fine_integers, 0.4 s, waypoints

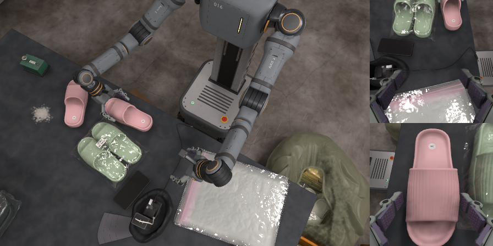R 553 -273 25, -3 60 -80, 100 5 0, 106. L 660 109 179, -1 -60 -80, -100 0 1, 106. Camera 869 249 1250, -31 -18 -93, -51 86 0
55299,-27349,2459,-18001,-18859,-6048,10576,65987,10921,17897,18437,-18486,6142,10572

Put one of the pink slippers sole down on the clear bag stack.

55334,-27346,2336,-18029,-18864,-6053,6575,65985,10903,17905,18460,-18489,6099,10600
